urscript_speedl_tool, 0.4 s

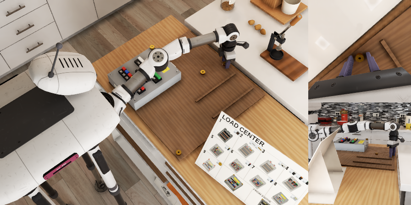R 281 1446 1157, 0 100 0, 19 0 -98, 39. Base. Camera 1476, -5 84 54, 100 6 0

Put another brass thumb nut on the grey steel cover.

speedl(in_tool([0.000, 0.001, 0.002, 0.00, 0.00, 0.00]), a=5)
rq_move(255)
set_base([0.000, 0.000, 0.000])
